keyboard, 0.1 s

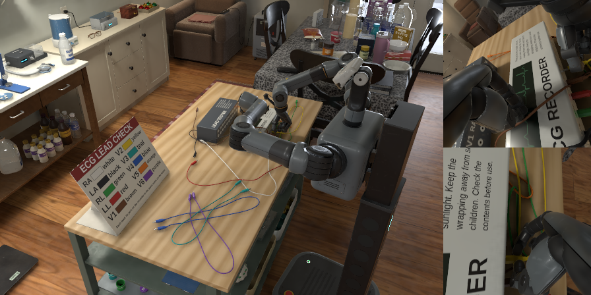R 275 1097 1710, -38 87 -31, 76 48 44, 0, tips 15 35 108, 25 54 110, 6 45 64, -14 43 56. L 136 1028 1671, 1 100 0, -6 0 -100, 0, tips 15 -45 122, 24 -49 124, 6 -50 124, -13 -48 121. Base. Camera 1129, 0 57 82, 100 0 0

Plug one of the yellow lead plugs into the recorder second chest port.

R> a2 L> f2
